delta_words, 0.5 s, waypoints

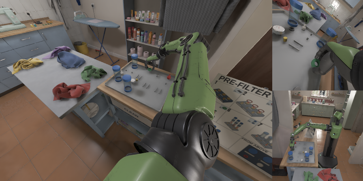R 120 469 676, -2 100 0, -85 -2 53, 32, tips 15 22 124, 24 69 125, 6 70 125, -10 42 57. Base. Head -49 48. Camera 513, 0 75 66, 100 0 0

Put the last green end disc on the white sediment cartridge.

R left 84 up 40 near 37 ccw 13 tipleft 6 close 15t500508499i499496499m500496499r500499501 B501500500 E500500
